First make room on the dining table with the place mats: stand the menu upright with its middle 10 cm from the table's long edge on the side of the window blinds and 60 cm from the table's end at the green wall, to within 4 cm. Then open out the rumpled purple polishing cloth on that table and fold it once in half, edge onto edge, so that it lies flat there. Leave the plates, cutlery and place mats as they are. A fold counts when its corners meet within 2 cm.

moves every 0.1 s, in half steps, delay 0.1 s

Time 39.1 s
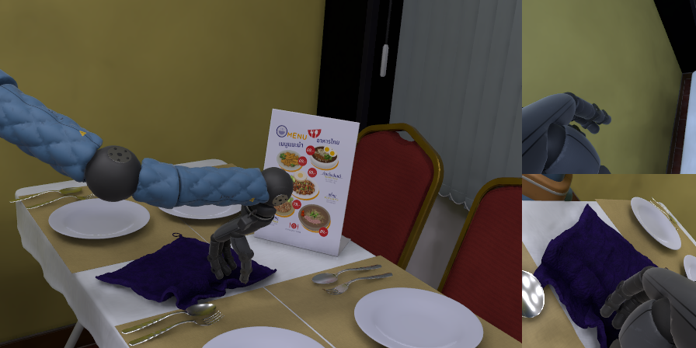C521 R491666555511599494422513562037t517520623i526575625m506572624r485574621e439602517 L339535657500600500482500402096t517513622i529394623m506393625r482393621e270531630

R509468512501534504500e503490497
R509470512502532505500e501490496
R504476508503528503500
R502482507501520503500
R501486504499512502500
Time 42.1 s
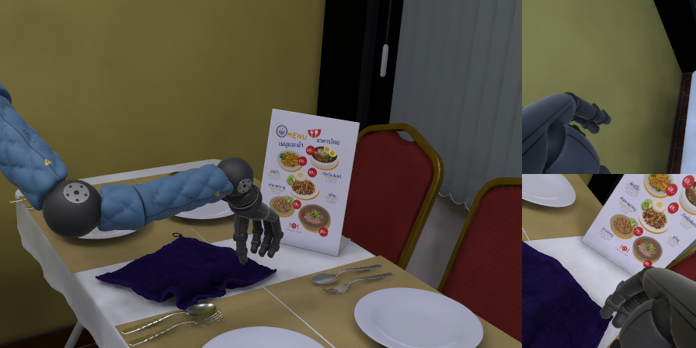C521 R499660565498600497557504582036t517520623i526573625m506573624r485574621e426612501 L339535657500600500482500402096t517513622i529394623m506393625r482393621e270531630

R504498506503536499500
R504498506503536499500
R504498506501536498500
R503500503501536498500
R503500503501536498500
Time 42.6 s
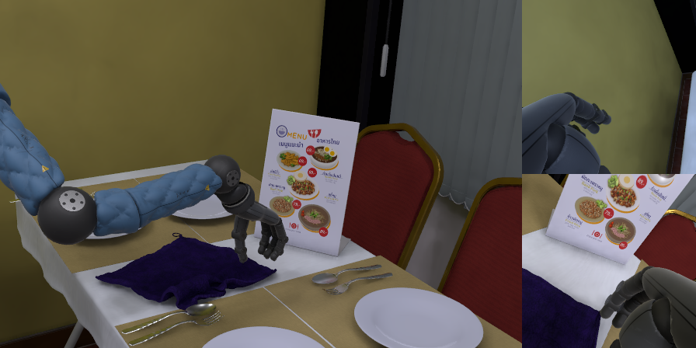C521 R501661567499600498582502558036t517520623i526573625m506573624r485574621e424616502 L339535657500600500482500402096t517513622i529394623m506393625r482393621e270531630

R502500505500536500500
R504498506501536498500
R504498506501536498500
R504498506501538498500
R502500505501538498500
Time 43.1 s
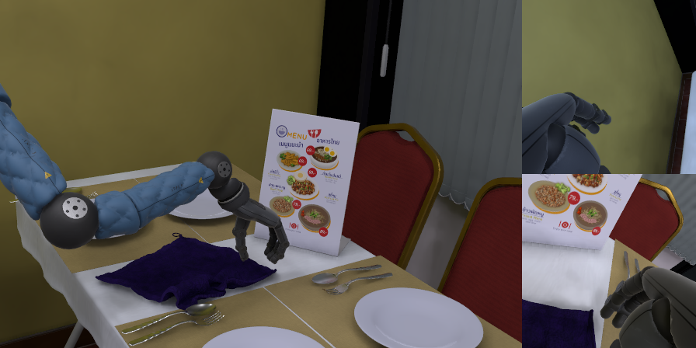C521 R503661568500600499596501527036t517520623i526573625m506573624r485574621e423620507 L339535657500600500482500402096t517513622i529394623m506393625r482393621e270531630

R502500505501536498500
R504500506500536500500
R504498506498534499500
R502498505499534497500e512502532
R502498505499536497500
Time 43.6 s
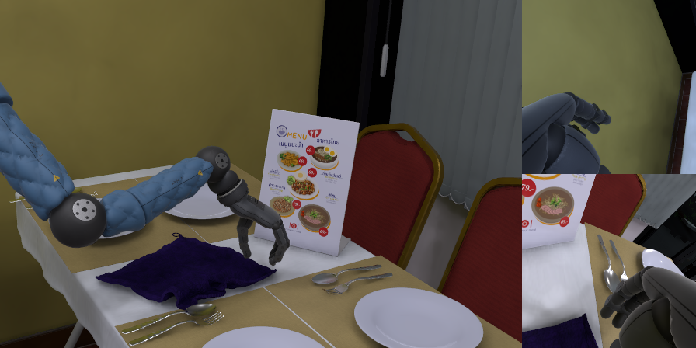C521 R504662570500600500600500492036t517520623i526573625m506573624r485574621e424624516 L339535657500600500482500402096t517513622i529394623m506393625r482393621e270531630

R504498506499538497500
R504498506501538498500
R504500506501536498500
R504500506498536499500
R503498503498532499500
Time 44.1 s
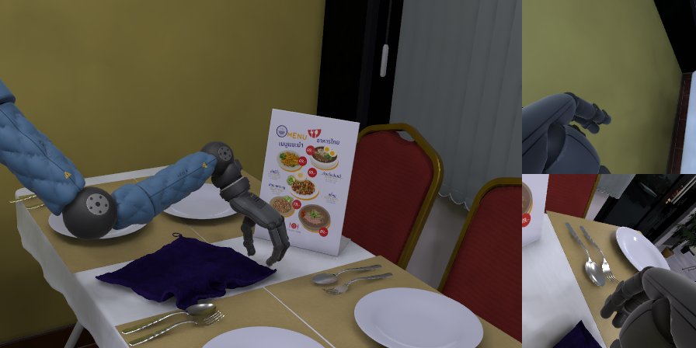C521 R506663572502600499591498458036t517520623i526573625m506573624r485574621e427624526 L339535657500600500482500402096t517513622i529394623m506393625r482393621e270531630

R501498503499526497500
R499498502501518498500
R499496502500512500500
R498496499500506500500
hold
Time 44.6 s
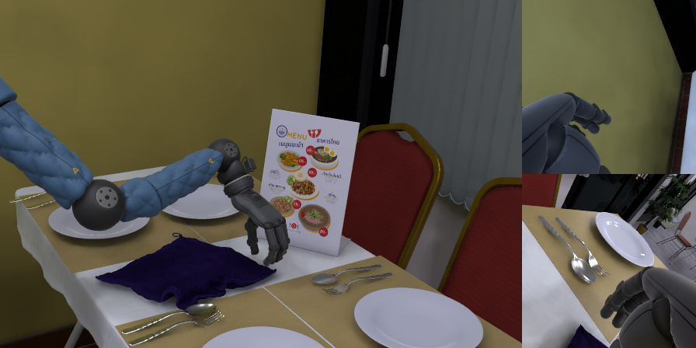C521 R507663573502600498579497439036t517520623i526573625m506573624r485574621e429624535 L339535657500600500482500402096t517513622i529394623m506393625r482393621e270531630

hold
R496504499500500500500
R496510499
R494520498500502500500
R492528497
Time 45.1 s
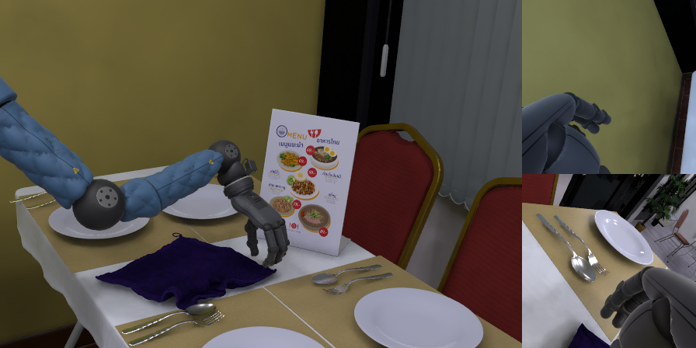C521 R507665573503600498578497438036t517520623i526573625m506573624r485574621e428625535 L339535657500600500482500402096t517513622i529394623m506393625r482393621e270531630

R492532497
R494530498
R496522499
R498512499
hold
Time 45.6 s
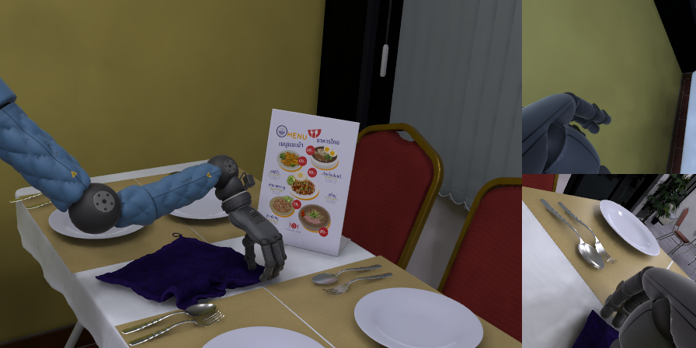C521 R506673573502600498578497437036t517520623i526573625m506573624r485574621e426627536 L339535657500600500482500402096t517513622i529394623m506393625r482393621e270531630

hold
R497500497500502500500
hold
Rt501501500
R498498499
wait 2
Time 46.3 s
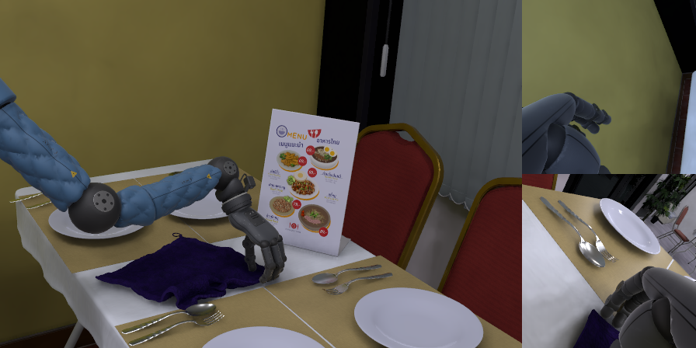C521 R506674573502600498577497437036t516520623i526573625m506573624r485574621e426627537 L339535657500600500482500402096t517513622i529394623m506393625r482393621e270531630

Rt501503500i500497500m500498500r500497500
Rt501502500i500499500m500500501r501494500
R497500497t501508499i500496499m500498500
Rt501513498i499493499m500496499r500496500
Rt501514497i499492498r500498500
R498498499t501511498m500496499r500497500
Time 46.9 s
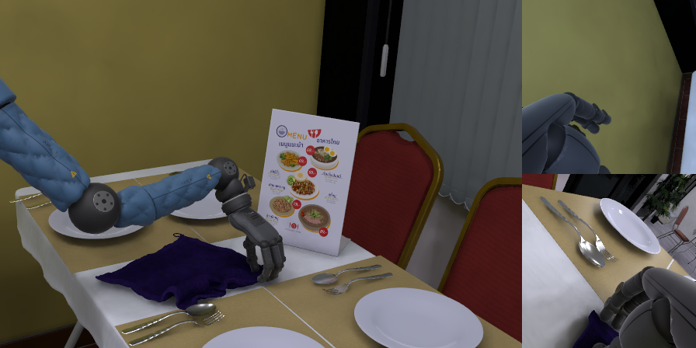C521 R506674573502600498577497437022t517530622i525567624m506569624r486567621e426627537 L339535657500600500482500402096t517513622i529394623m506393625r482393621e270531630

Rt500507498i500496499m500496499r500496500
R498496499t500504499i500497500
Rt500503499i500497500m500497500r500497500
R497498497i500497500r500498500
Rt500503500m500497500r500498500
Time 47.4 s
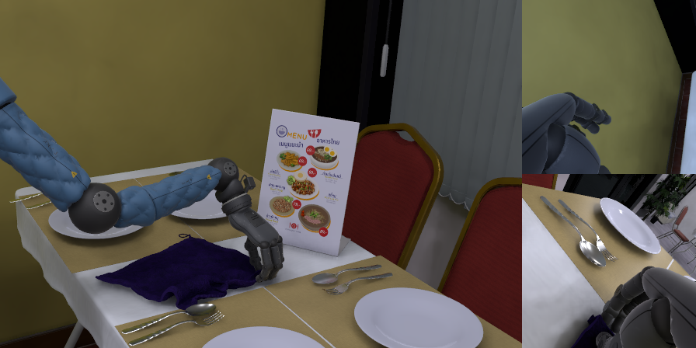C521 R506674573502600498577497437007t518539620i525561623m506564623r486563621e426627537 L339535657500600500482500402096t517513622i529394623m506393625r482393621e270531630

R498498499i500498500r500498500
R498498499t500503500i500498500m500498500r500498500
Rt500503500i500497500m500498500r500497500
R499500497m500498500
Rt500503499i500496499m500497500r500497500
Rt500504499i500495499m500497500
Rr500498500
R496500499t501505499m500498500
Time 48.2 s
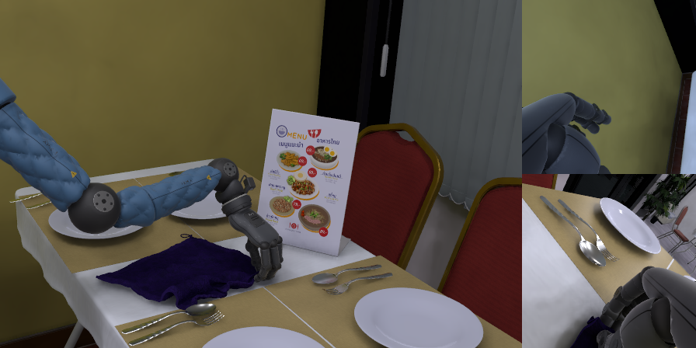C521 R506674573503600498577497437001t518541621i525558624m506559624r487557621e426627537 L339535657500600500482500402096t517513622i529394623m506393625r482393621e270531630

Ri500495498m500497499r500498500
Rt501506498
Ri500494498
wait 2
R496494501
R493488502
R490474505501500498500
R486462510499500497500
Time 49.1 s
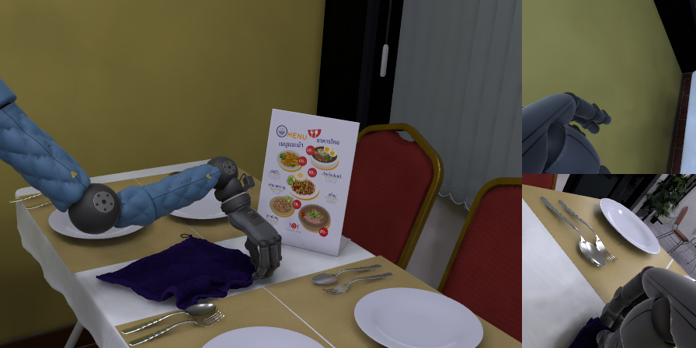C521 R505673573502600498577497437000t518542621i525558624m506558624r487555621e426627537 L339535657500600500482500402096t517513622i529394623m506393625r482393621e270531630

R480456514497500497500
R474454520496500494500
R465452528493500491500
R456454535491500488500
R447458543489500488500
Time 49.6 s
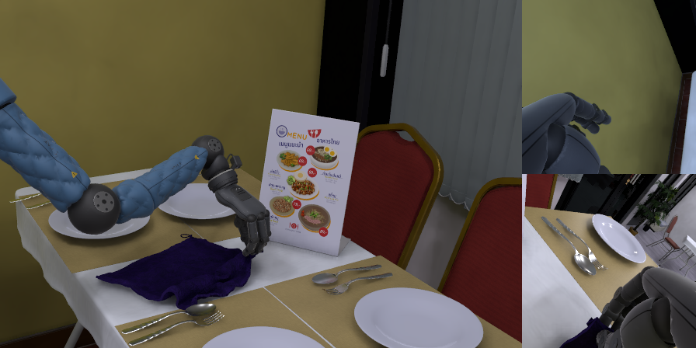C521 R499662579509599493577489437000t518542621i525558624m506558624r487555621e426627537 L339535657500600500482500402096t517513622i529394623m506393625r482393621e270531630

R444466546488500487500
R444480546488500485500
R446496545490500486500e490508528
R449506542491500488500e486512533
R453508537491500490500e468522542
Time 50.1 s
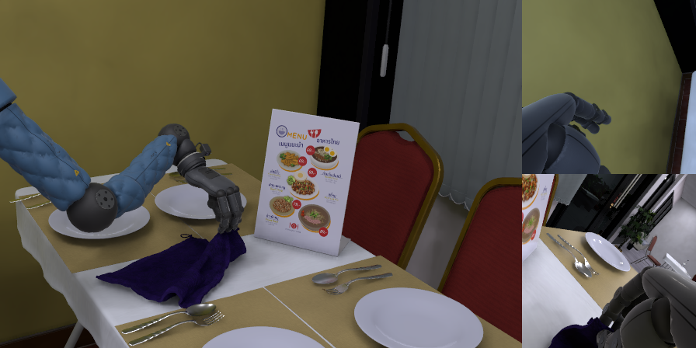C521 R485657591522596483574472439000t518542621i525558624m506558624r487555621e423630544 L339535657500600500482500402096t517513622i529394623m506393625r482393621e270531630

R463508527492500493500e463524538
R477504517496500494500e474516527
R489502507
hold
hold
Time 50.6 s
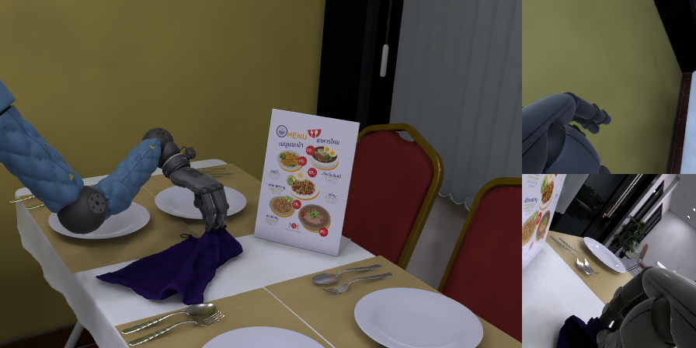C521 R479659597526594478573466440000t518542621i525558624m506558624r487555621e417634551 L339535657500600500482500402096t517513622i529394623m506393625r482393621e270531630

hold
R498496499
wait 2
R494500500
R490506505499498497500e483510511
R481514512496498494500e469518523
R474522519494500492500e462520531
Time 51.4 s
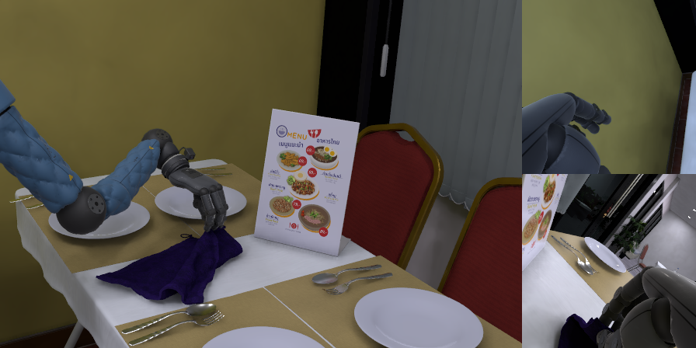C521 R478660598527594478573465441000t518542621i525558624m506558624r487555621e415635552 L339535657500600500482500402096t517513622i529394623m506393625r482393621e270531630

R471528524496500492500e459520532
R471530524496500492500e456518533
R474528519496500494500e459516532
R479522516498500495500e462512529
R486516510497500497500e471508522
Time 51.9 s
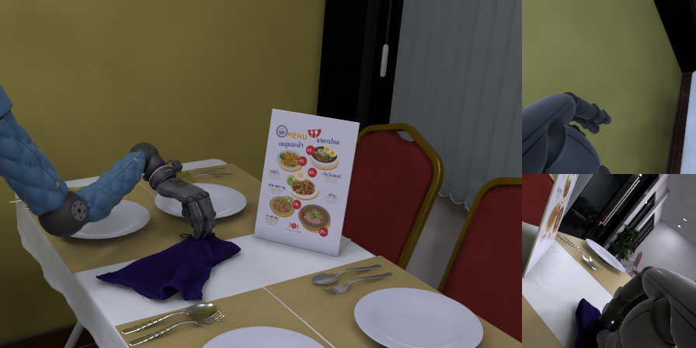C521 R471668603533591474570458443000t518542621i525558624m506558624r487555621e404640559 L339535657500600500482500402096t517513622i529394623m506393625r482393621e270531630

R490508505e482504515
Re490500509
R496498499
hold
hold
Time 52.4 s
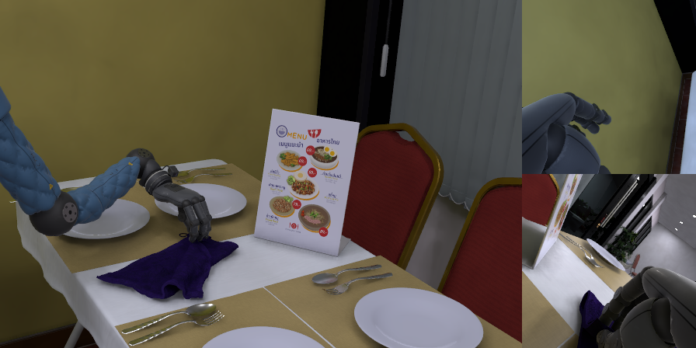C521 R469671605534590472570456443000t518542621i525558624m506558624r487555621e399642562 L339535657500600500482500402096t517513622i529394623m506393625r482393621e270531630

R498496499
Rt500499500i500498499m500501500r500504500e491502507
R498494499502500501500t499489502i501506501m500508501r499509500
Rt499482503i501512501m500512501r499513500e486502510
R501494498504500501500t499483502i501512501r499509500
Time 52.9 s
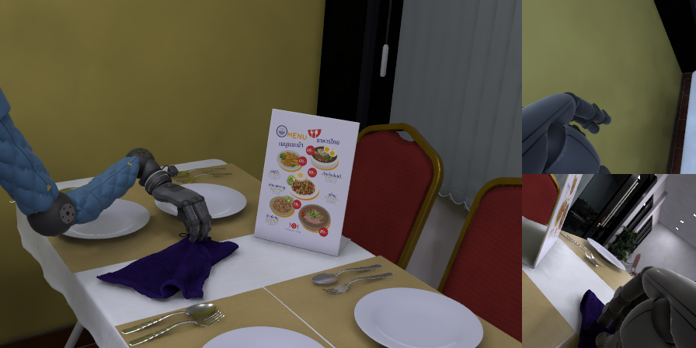C521 R469671605534590473570457443009t517536622i525561624m506563624r486561621e398642563 L339535657500600500482500402096t517513622i529394623m506393625r482393621e270531630

R499496497503500503500r499508500e488502511
Re485502512
R498496499501500503500
R499494497503500503500
hold
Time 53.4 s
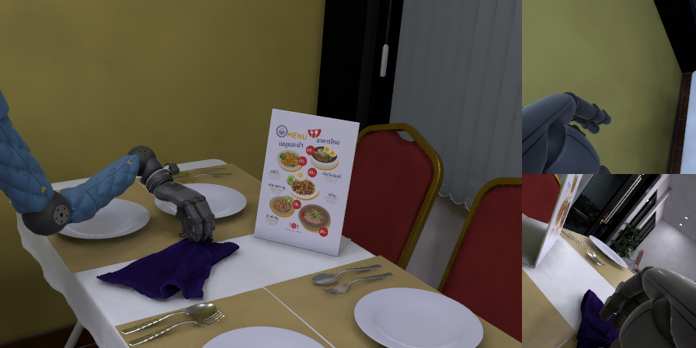C521 R469670605531592475571460442032t516522623i526571625m506571625r485571621e395643565 L339535657500600500482500402096t517513622i529394623m506393625r482393621e270531630

R499496497502500501500
R498496499502500501500
R498496499501500503500
hold
hold
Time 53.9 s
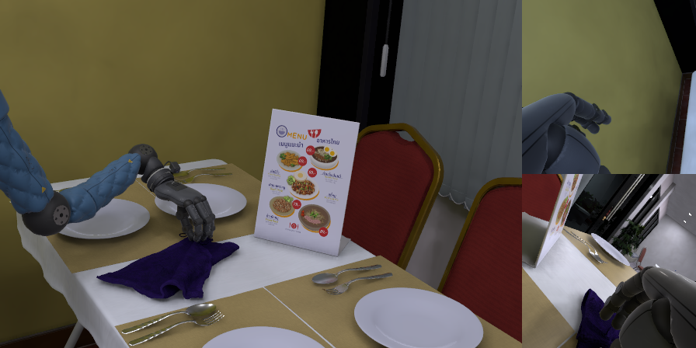C521 R469670605529593476572462442032t516522623i526571625m506571625r485571621e395643564 L339535657500600500482500402096t517513622i529394623m506393625r482393621e270531630

R499496497507500505500
R503494497511500512500
R508494494514500520500
R510494495521498524500
R510498497523498525500
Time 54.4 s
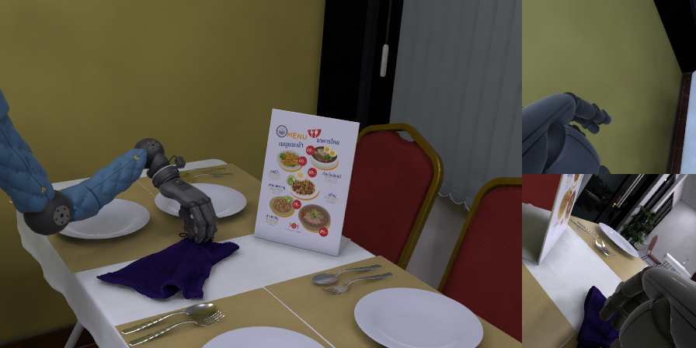C521 R471670605519597485575476439032t516522623i526571625m506571625r485571621e396643565 L339535657500600500482500402096t517513622i529394623m506393625r482393621e270531630

R504502501519498524500
R496502505513498517500
R488502509507500509500
R483498513
R479492516
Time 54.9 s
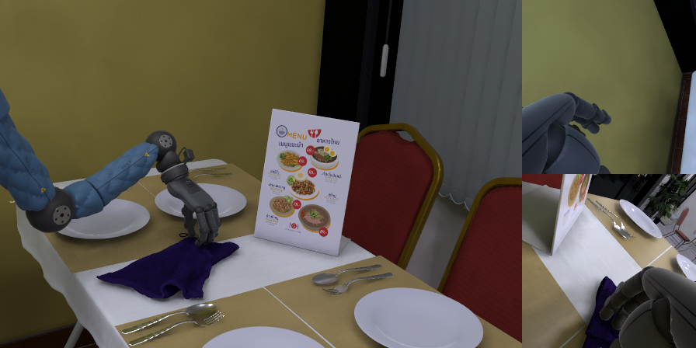C521 R470672607503600498578497438032t516522623i526571625m506571625r485571621e397642566 L339535657500600500482500402096t517513622i529394623m506393625r482393621e270531630

R478488515
R478488515
R477492517
R475496517
R475500517
